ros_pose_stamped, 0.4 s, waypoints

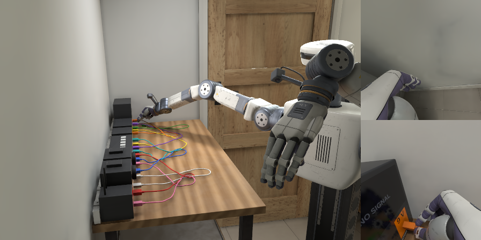R 199 -1033 40, 59 -47 -66, -52 -84 14, 0, tips 12 39 124, 16 55 125, 6 44 67, -10 41 60, -21 40 54. L 599 171 278, 0 0 -100, -100 0 0, 96, tips 15 12 123, 21 -106 124, 4 -106 125, -13 -107 122, -28 -104 102. Base. Camera 1104 463 551, -61 -74 -29, -77 64 -2
right_pose: {position: {x: 0.1991, y: -1.0334, z: 0.0399}, orientation: {x: 0.884, y: -0.219, z: 0.375, w: 0.172}}
right_gripper: {position: 0.0000}
right_thumb: {thumb_x: 0.0117, thumb_y: 0.0395, thumb_z: 0.1244}
right_index: {index_x: 0.0162, index_y: 0.0548, index_z: 0.1255}
right_middle: {middle_x: 0.0064, middle_y: 0.0436, middle_z: 0.0672}
right_ring: {ring_x: -0.0096, ring_y: 0.0414, ring_z: 0.0597}
right_little: {little_x: -0.0214, little_y: 0.0403, little_z: 0.0541}
left_pose: {position: {x: 0.5994, y: 0.1714, z: 0.2784}, orientation: {x: 0.707, y: -0.707, z: 0.001, w: 0.000}}
left_gripper: {position: 0.0960}
left_thumb: {thumb_x: 0.0151, thumb_y: 0.0120, thumb_z: 0.1231}
left_index: {index_x: 0.0211, index_y: -0.1057, index_z: 0.1242}
left_middle: {middle_x: 0.0040, middle_y: -0.1062, middle_z: 0.1253}
left_ring: {ring_x: -0.0125, ring_y: -0.1069, ring_z: 0.1215}
left_little: {little_x: -0.0281, little_y: -0.1044, little_z: 0.1022}
base: {forward: 0.0000, left: 0.0000, turn_left: 0.000}

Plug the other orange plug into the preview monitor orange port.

right_pose: {position: {x: 0.2100, y: -1.0356, z: 0.0380}, orientation: {x: 0.886, y: -0.215, z: 0.374, w: 0.171}}
right_thumb: {thumb_x: 0.0161, thumb_y: 0.0499, thumb_z: 0.1213}
right_index: {index_x: 0.0177, index_y: 0.0446, index_z: 0.1219}
right_middle: {middle_x: 0.0064, middle_y: 0.0437, middle_z: 0.0683}
right_ring: {ring_x: -0.0096, ring_y: 0.0414, ring_z: 0.0610}
right_little: {little_x: -0.0213, little_y: 0.0403, little_z: 0.0547}
left_pose: {position: {x: 0.6016, y: 0.1704, z: 0.2781}, orientation: {x: 0.707, y: -0.707, z: 0.000, w: 0.000}}
base: {forward: 0.0001, left: -0.0001, turn_left: 0.001}
